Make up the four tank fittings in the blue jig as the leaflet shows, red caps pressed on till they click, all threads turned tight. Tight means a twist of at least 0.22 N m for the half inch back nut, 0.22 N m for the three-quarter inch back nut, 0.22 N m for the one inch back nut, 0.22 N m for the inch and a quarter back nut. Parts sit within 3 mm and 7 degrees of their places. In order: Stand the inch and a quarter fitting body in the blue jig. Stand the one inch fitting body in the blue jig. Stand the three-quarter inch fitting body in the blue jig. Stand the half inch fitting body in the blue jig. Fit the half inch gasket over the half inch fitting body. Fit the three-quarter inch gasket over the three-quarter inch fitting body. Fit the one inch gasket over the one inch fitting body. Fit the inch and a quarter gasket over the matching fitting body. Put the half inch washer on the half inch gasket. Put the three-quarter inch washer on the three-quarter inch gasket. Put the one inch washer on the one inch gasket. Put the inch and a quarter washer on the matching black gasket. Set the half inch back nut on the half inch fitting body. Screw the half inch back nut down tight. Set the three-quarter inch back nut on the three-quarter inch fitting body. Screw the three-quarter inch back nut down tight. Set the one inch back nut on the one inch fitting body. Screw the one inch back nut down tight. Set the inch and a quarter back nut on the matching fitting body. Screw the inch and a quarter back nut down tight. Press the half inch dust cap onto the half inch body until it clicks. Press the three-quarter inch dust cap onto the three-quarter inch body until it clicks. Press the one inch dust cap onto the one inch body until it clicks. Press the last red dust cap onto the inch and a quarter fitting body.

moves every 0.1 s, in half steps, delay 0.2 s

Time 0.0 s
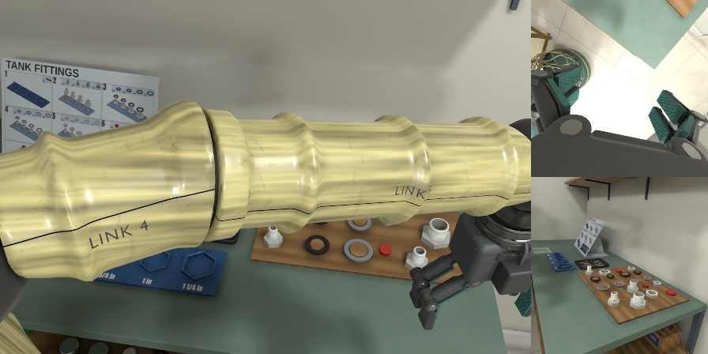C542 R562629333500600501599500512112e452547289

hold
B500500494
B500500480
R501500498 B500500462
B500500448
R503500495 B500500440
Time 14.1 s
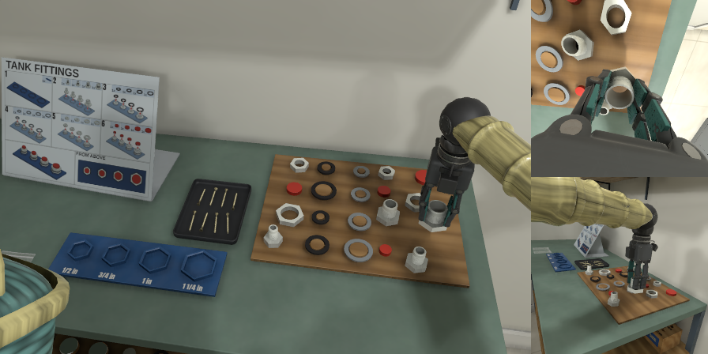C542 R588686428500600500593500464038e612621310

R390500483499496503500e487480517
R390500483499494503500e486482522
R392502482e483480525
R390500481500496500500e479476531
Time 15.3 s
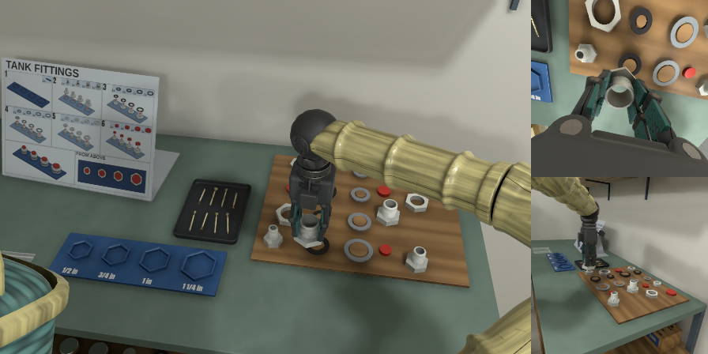C542 R519685417501600500597499475038e597605329

R390500483498494501500e445470555
R391500485501494502500e440470554
R390500483501496502500e438472553
R390500483499496503500e434474554
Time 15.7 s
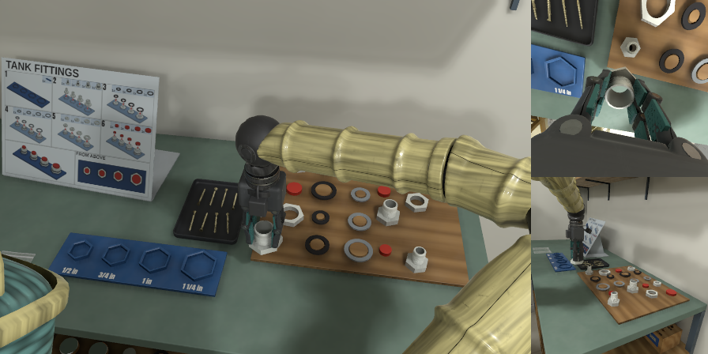C542 R496685413501600500598499478038e586597340

R393504484499496503500e432478553
R411518486501496502500e439488549
R433530489e451498542
R462532494501498502500e471506531
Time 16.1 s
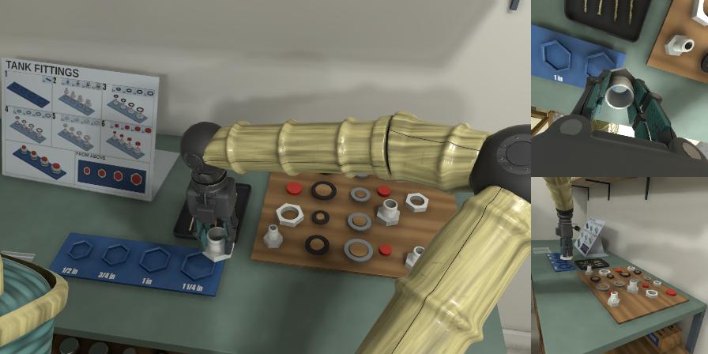C542 R473685410501600500598499481038e571591352

R485528499
R496516501
hold
hold
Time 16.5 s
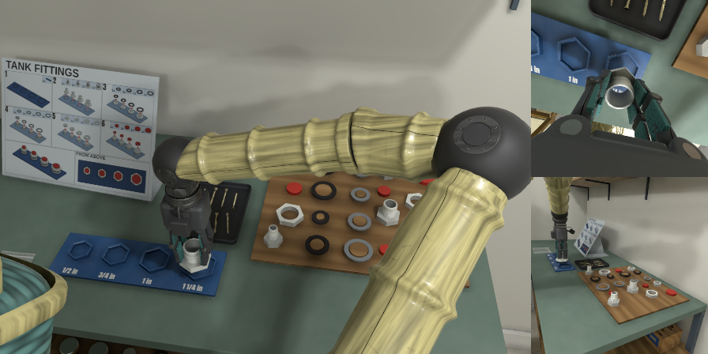C542 R463692408500600500598500482038e564592359

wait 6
R500502500
R501506504500502500500
R502508506
R502508506
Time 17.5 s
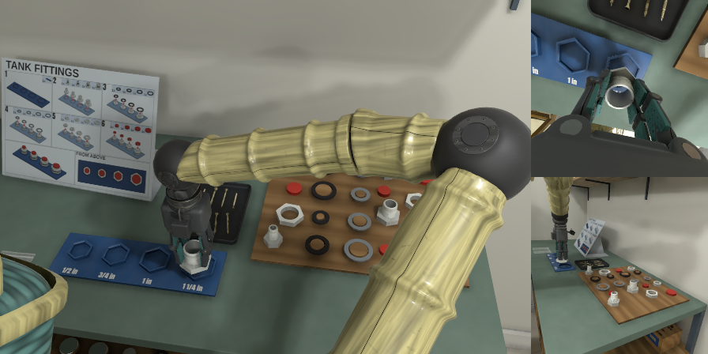C542 R463693408500600500598500482038e564592359

R501508504
R499510504
R500510506
R502508506
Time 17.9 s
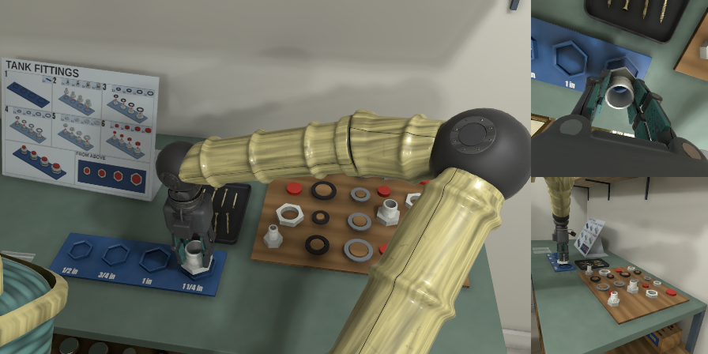C542 R464695410500600500598500482038e564593360

R501508504
R499508504
R499508504
R499508504
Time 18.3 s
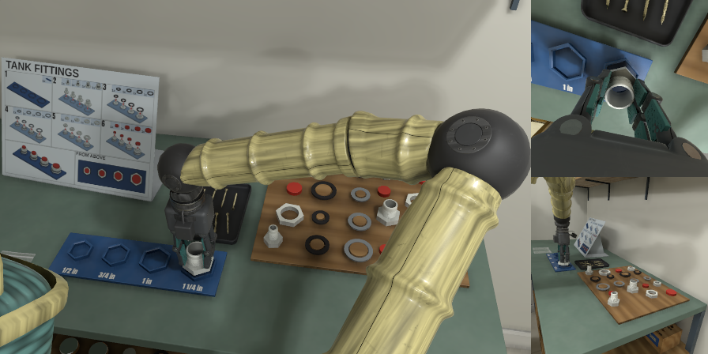C542 R464697411500600500598500482038e563593361

R499508504
R499508503e500510506
R499508503
R498510501
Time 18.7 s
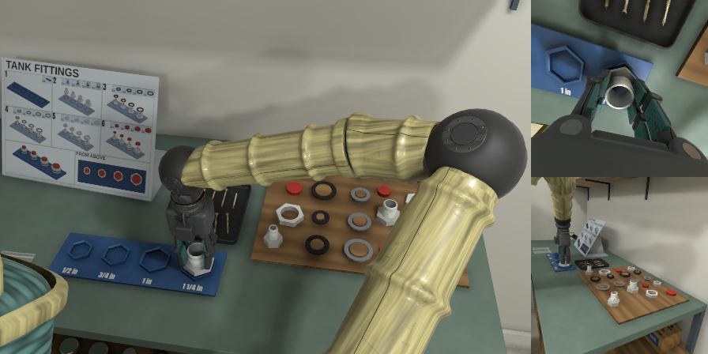C542 R464699412500600500598500482038e563594362

R498510501
R498510501
R500508500500500500516
hold
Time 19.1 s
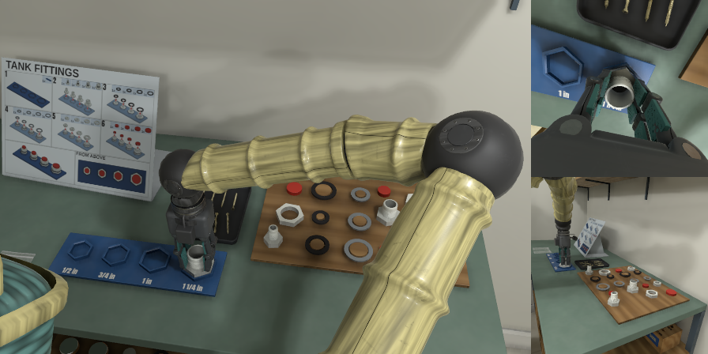C542 R464701412500600500598500482038e563596363

hold
hold
hold
hold
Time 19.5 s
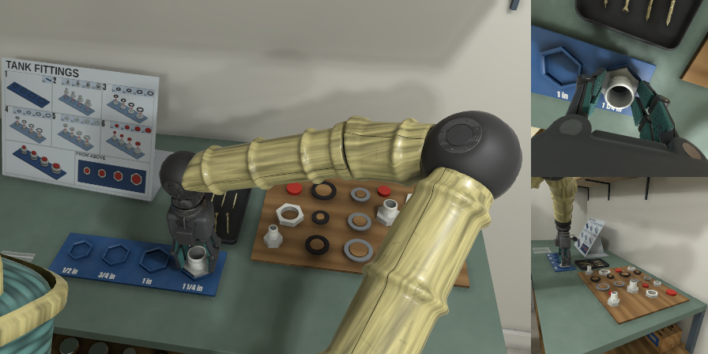C542 R464702412500600500598500482054e562596363

R500486500
R500470500500500500497
R507448502e514488478
R522436507e526488470
R557450518e543498460
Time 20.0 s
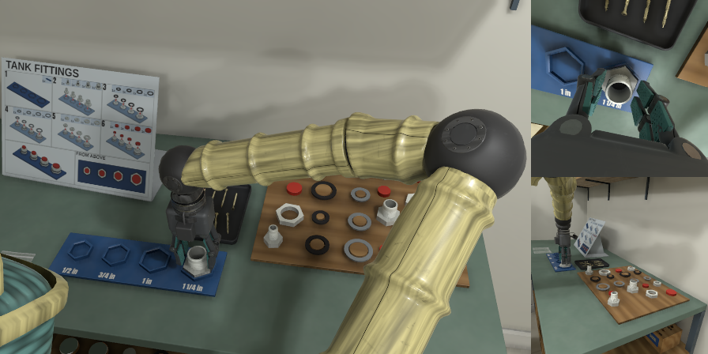C542 R464698412500600500598500482051e563594362

R588472527e558512454
R604488532e567524454
R609494534e563528457
R607498533e558528459
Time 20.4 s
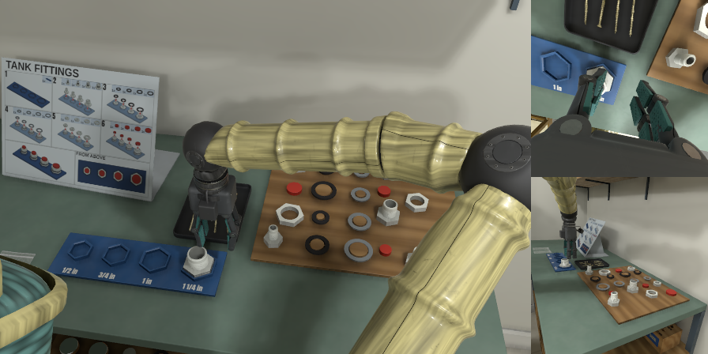C542 R478688416500600500598500482051e572594354

R607500533e551528459
R609500534e548528460
R609498534e544528462
R607498535e539526465
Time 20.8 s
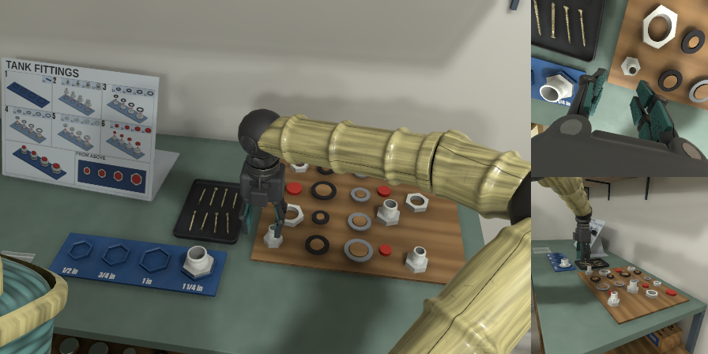C542 R502688424499600500598501482051e585601344

R607498535499498498500e534524469
R607498535e531524472
R607498533e527522474
R607500535e524522477
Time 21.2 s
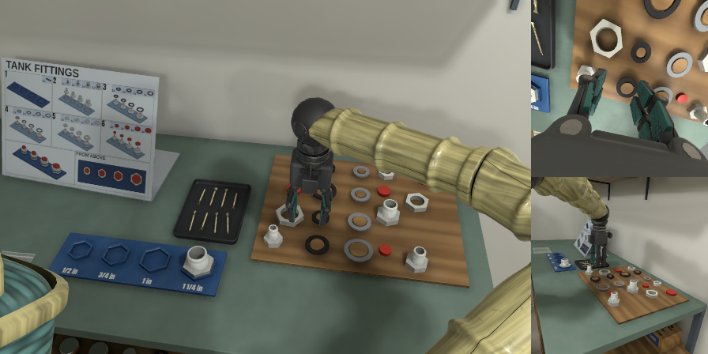C542 R526688431499600499598501483051e594607336

R607500535e521524482
R605504536e518522485
R603508534e514520491
R595512531e511520494
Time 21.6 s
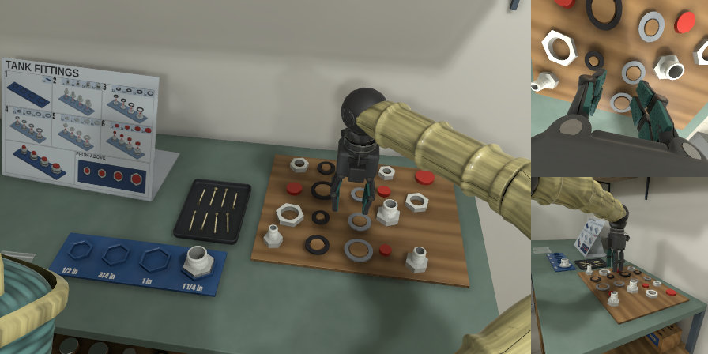C542 R549688438499600499598501483051e600612331

R581514527e508518499
R555514519
R532512512
R513506506
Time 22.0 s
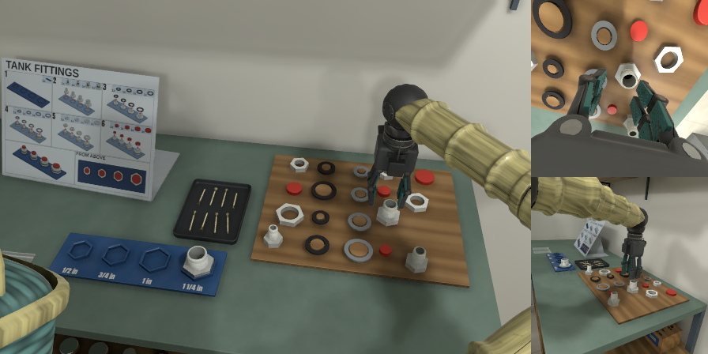C542 R569691444499600499598501483051e602617330

hold
hold
hold
hold
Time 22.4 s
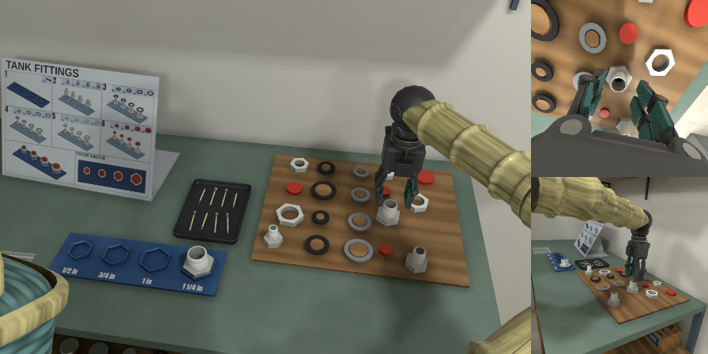C542 R572692445500600499598500483051e603618330

R498502501502508499500
R498506501502516499500
R496514501500520500500
R496524501500522500500
R496534501500514500500
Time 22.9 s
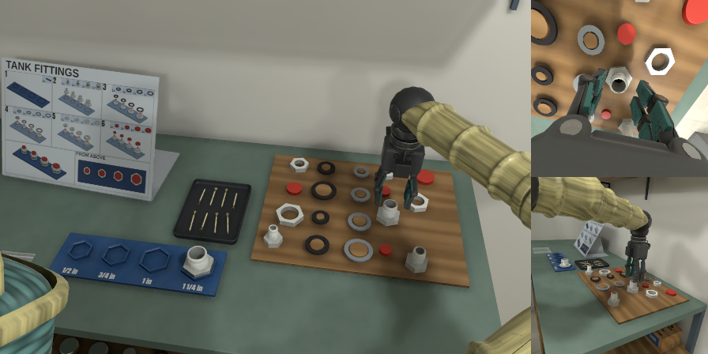C542 R572693445500600500597500477051e603618330

R498538501e504518505
R500532500
R499522498
R497508499
